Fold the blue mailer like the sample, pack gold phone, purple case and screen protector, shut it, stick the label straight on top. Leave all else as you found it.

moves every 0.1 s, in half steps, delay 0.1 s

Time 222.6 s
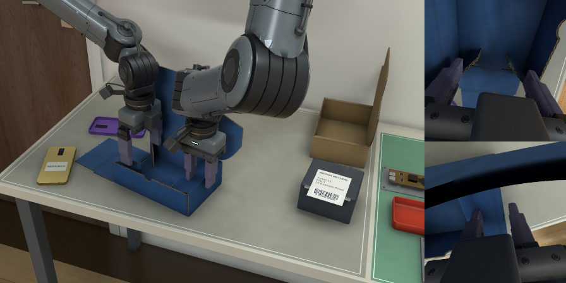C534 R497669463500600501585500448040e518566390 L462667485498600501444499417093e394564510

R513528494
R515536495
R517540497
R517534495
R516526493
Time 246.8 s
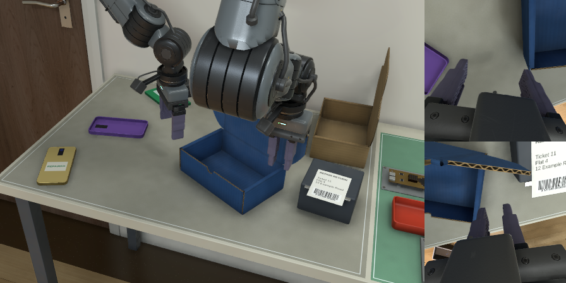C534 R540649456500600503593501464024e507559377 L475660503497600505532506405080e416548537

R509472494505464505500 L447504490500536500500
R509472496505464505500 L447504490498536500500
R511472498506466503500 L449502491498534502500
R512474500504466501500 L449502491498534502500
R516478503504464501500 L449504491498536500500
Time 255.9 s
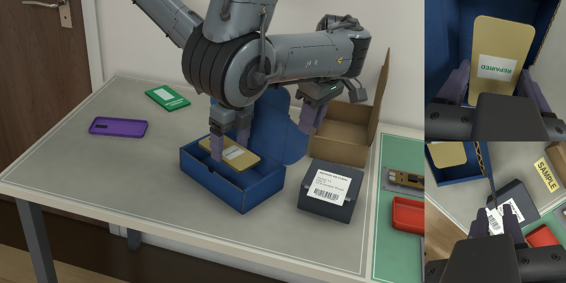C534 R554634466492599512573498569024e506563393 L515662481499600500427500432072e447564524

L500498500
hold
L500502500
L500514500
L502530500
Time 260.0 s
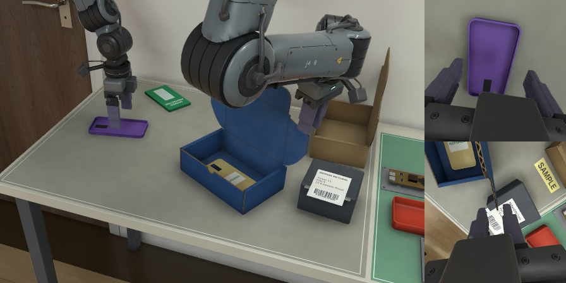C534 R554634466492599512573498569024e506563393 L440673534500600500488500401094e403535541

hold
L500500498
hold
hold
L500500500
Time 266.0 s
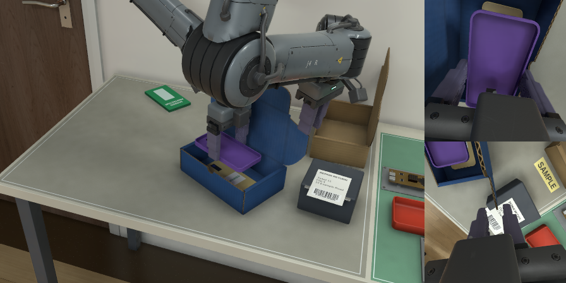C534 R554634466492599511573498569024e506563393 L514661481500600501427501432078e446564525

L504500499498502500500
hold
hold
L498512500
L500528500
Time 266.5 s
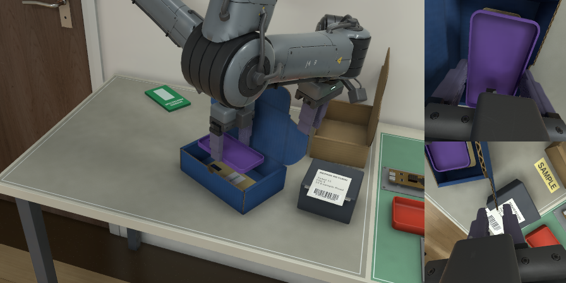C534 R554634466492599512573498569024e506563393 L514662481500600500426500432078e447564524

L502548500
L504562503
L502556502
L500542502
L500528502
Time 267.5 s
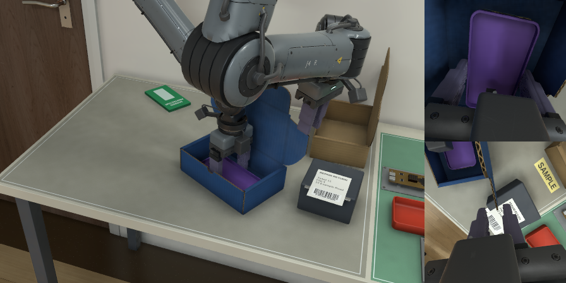C534 R554634466492599512573498569024e506563393 L515679481501600500426500432085e455566519

hold
hold
hold
L500482500
L500458500
L500432502
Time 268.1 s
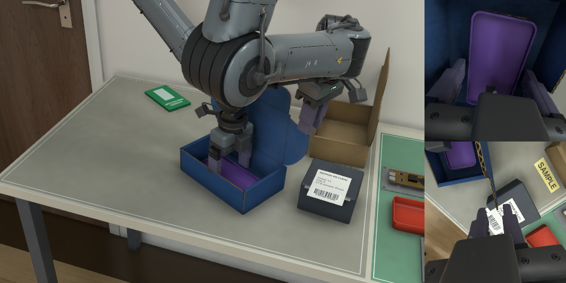C534 R554634466492599512573498569024e506563393 L515674481501600500426500432086e453566520

L498416502502500500507
L488432510
L474460522
L451484546
L429496564500502500500
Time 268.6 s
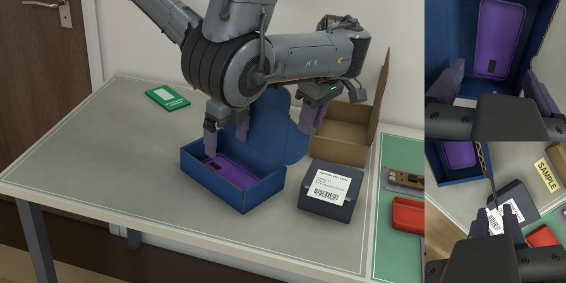C534 R554634466492599512573498569024e506563393 L509659486501600501426501432093e441562529

L421500575
L421502575500502500500
L422502573
L421500575500502500500
L424502580
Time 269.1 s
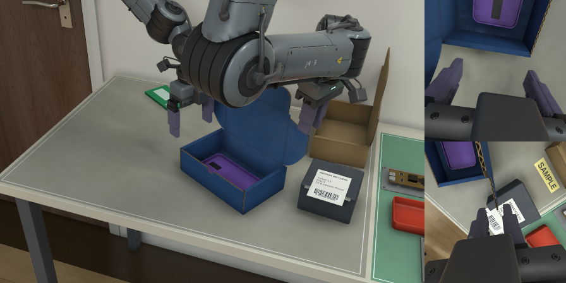C534 R554634466492599512573498569024e506563393 L486659507501600501425501434093e422550542

L434506583500502500500
L451512591
L466516599500502500500
L479520604
L487522607500502502500
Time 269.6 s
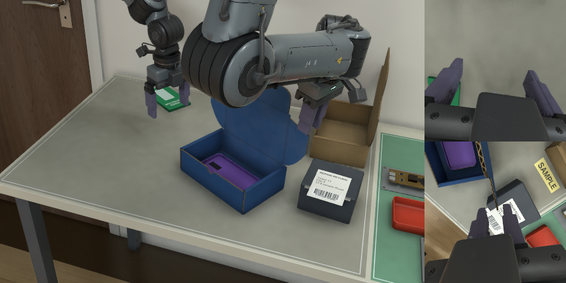C534 R554634466492599512573498569024e506563393 L474663534501600501424501435093e417541554

L493522606
L493522606500502500500
L491522606
L489522606
L491522604500502500500
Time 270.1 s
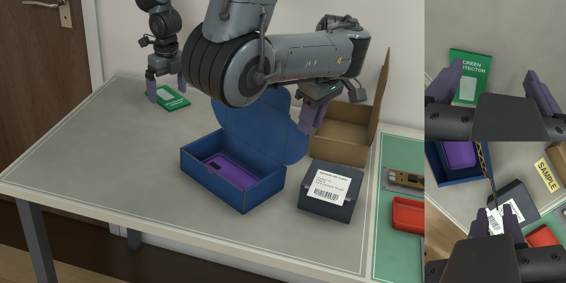C534 R554634466492599512573498569024e506563393 L471669564500600500423501436093e422539561

L493520594
L494514568
L495508540
L497504518
hold
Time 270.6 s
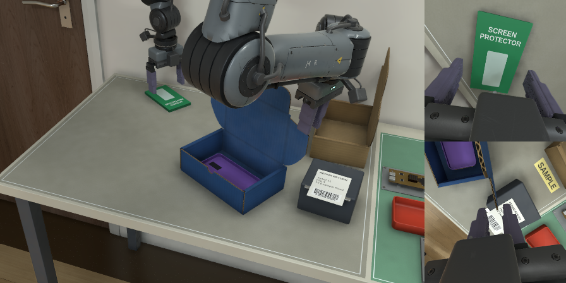C534 R554634466492599512573498569024e506563393 L469673580500600500422500437093e428541564

hold
hold
L503512496500502500500
L503524494
L503532494500502500500
L501532496
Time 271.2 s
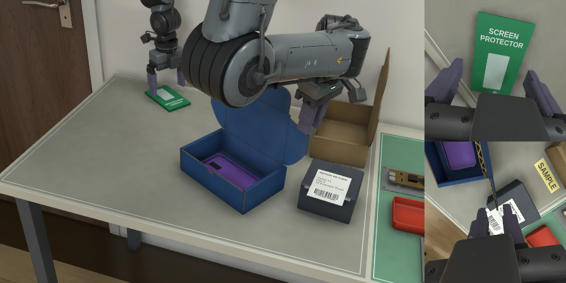C534 R554634466492599511573498569024e506563393 L470676579500600500422500438093e431544562

L500528498500502500500
L500522500
L500512500
hold
hold
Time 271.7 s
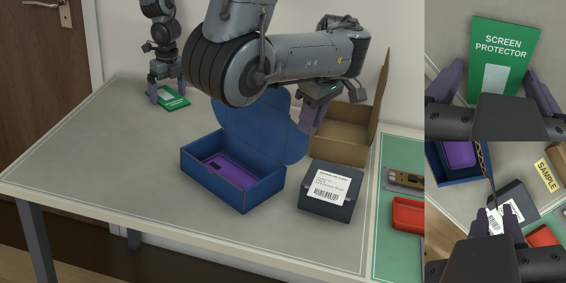C534 R554634466492599512573498569024e506563393 L470682579500600500421500439093e435547560

L500498502500500500497
L500500502500500500496
L500500500
hold
L500500500500500500497
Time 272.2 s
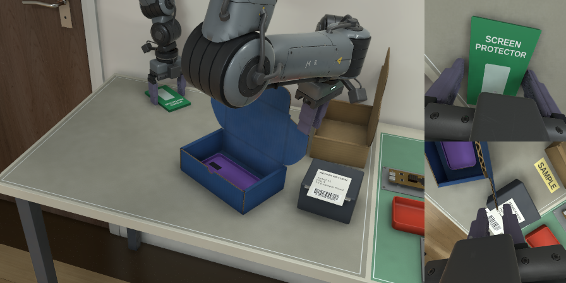C534 R554634466492599512573498569024e506563393 L470682579500600500421500439089e435547560

hold
L500500500500500500497
hold
L500500500500500500497
hold
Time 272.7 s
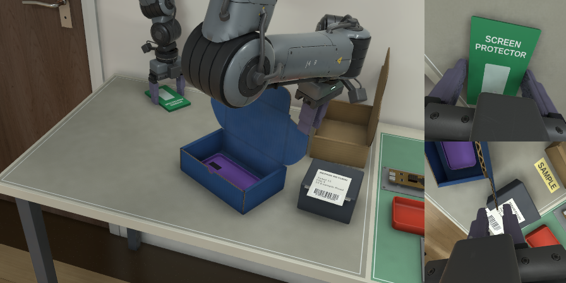C534 R554634466492599512573498569024e506563393 L470682579500600500421500439080e435547560

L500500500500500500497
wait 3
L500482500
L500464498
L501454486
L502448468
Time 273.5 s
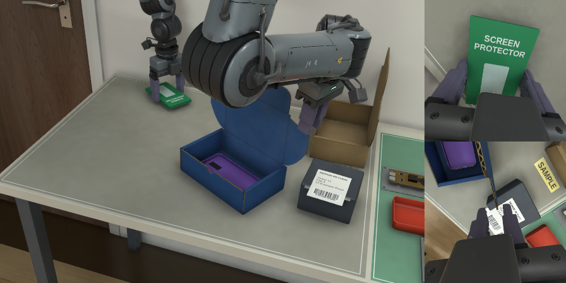C534 R554634466492599512573498569024e506563393 L470677578500600500421500439078e429543563

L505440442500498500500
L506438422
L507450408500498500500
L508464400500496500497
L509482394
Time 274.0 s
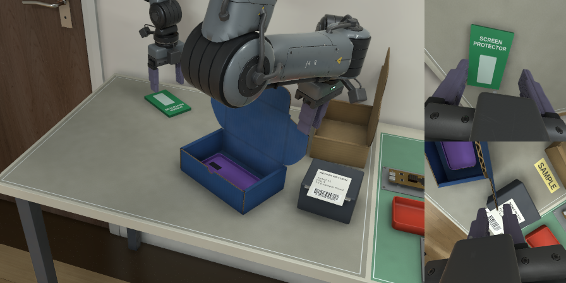C534 R554634466492599512573498569024e506563393 L471662559500600501422501437077e418535563

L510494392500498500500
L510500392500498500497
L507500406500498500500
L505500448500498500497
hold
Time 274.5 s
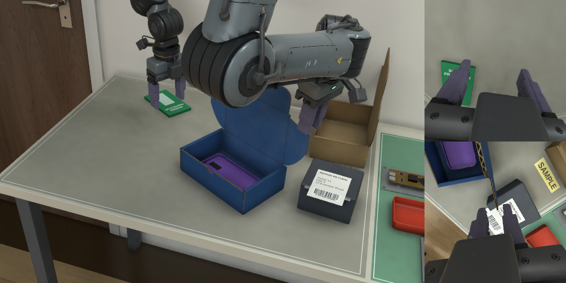C534 R554634466492599511573498569024e506563393 L474660531500600501424500436069e416540554

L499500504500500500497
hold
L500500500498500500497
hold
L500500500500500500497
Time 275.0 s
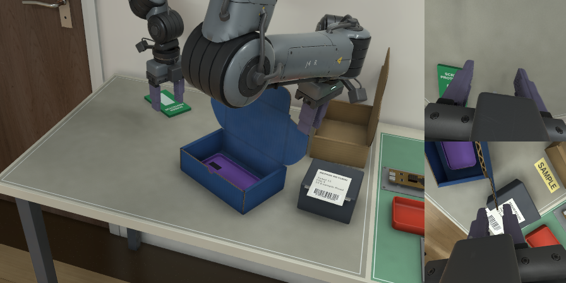C534 R554634466492599512573498569024e506563393 L474660531500600500424500435063e416540554

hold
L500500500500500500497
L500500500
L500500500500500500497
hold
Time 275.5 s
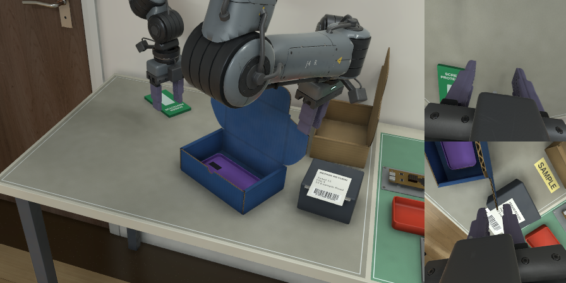C534 R554634466492599512573498569024e506563393 L474660531500600500424500435057e416540554

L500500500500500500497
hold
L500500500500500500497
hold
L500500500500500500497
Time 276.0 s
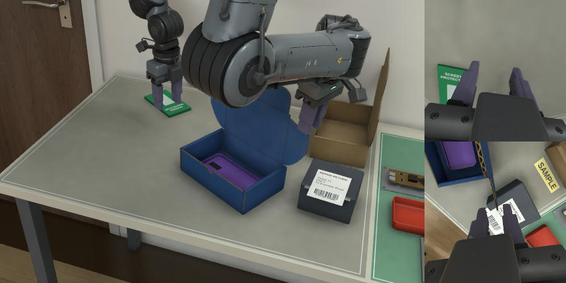C534 R554634466492599512573498569024e506563393 L474660531500600500424500435048e416540554

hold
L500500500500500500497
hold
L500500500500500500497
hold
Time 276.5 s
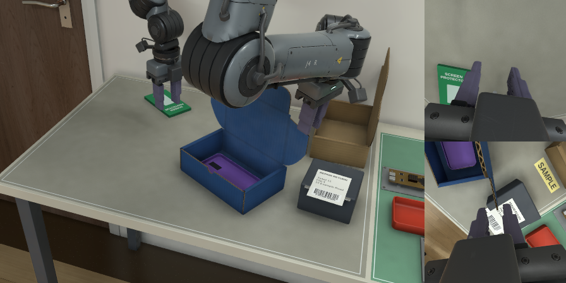C534 R554634466492599512573498569024e506563393 L474660531500600500424500435039e416540554

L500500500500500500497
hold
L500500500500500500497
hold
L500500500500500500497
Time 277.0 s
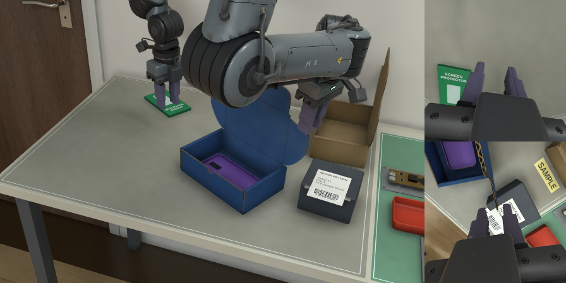C534 R554634466492599512573498569024e506563393 L474660531500600500424500435033e416540554

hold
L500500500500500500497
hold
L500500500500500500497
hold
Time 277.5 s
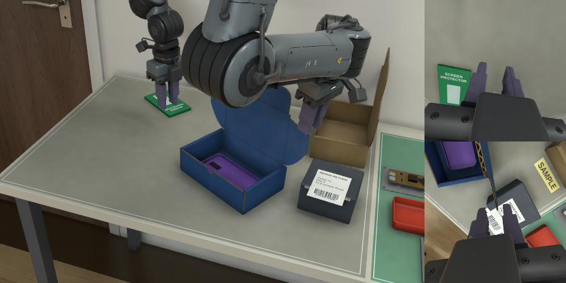C534 R554634466492599512573498569024e506563393 L474660531500600500424500435024e416540554

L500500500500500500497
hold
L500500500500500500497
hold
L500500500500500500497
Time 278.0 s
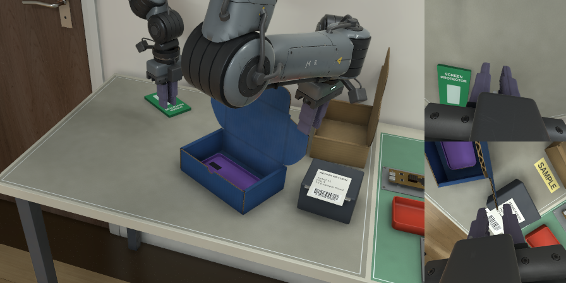C534 R554634466492599512573498569024e506563393 L474660531500600500424500435018e416540554

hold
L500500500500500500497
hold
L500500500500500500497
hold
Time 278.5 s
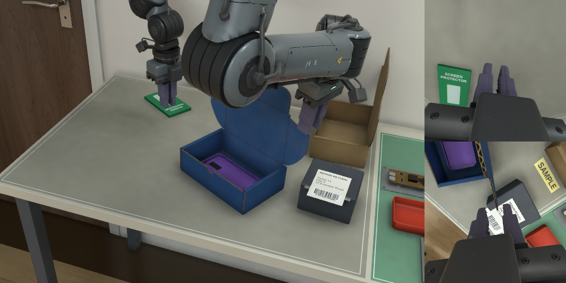C534 R554634466492599512573498569024e506563393 L474660531500600500424500435007e416540554

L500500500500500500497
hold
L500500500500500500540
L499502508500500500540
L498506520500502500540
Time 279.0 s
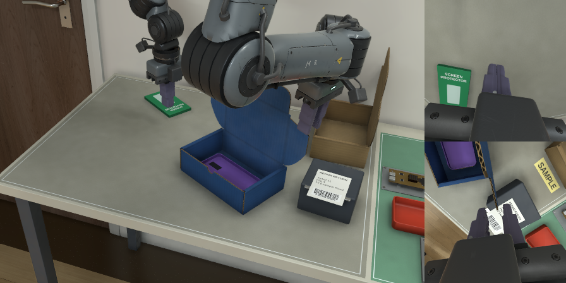C534 R554634466492599512573498569024e506563393 L474660531500600500424500435000e416540554

L497512540500504500540
L495520562500504500540
L494524578500506500540
L492526586500506500540
L492526588500506500536
